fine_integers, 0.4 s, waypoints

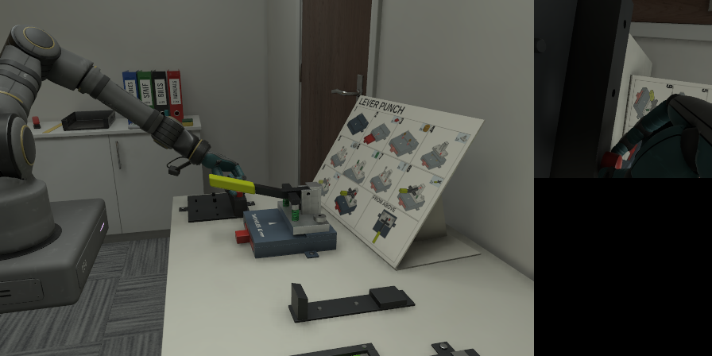R 470 226 59, 35 -61 -71, 87 50 1, 5, tips 13 27 104, 13 52 105, 5 36 59. Base. Camera 365 -678 385, 18 93 -31, 98 -20 -1
47033,22581,5863,12135,20887,-4945,473,1286,2676,10414,1293,5175,10503,528,3644,5921,0,0,0

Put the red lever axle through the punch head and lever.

47496,21616,12675,12755,21279,-4825,0,1386,3725,10117,1491,4169,10224,531,3649,5499,5,0,-1
